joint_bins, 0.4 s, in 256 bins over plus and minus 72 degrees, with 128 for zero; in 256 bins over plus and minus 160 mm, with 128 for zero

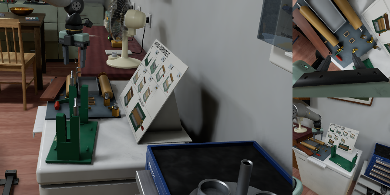R joints 9 16 20 99 -6 66 -39, 514 67 175, 0 0 -100, 80 -61 0, 68. Torso joints 458. Base. Camera 489 -1316 563, 21 91 -36, 98 -21 6

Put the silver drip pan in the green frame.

114 148 136 114 117 125 118 130 128 128 128 128
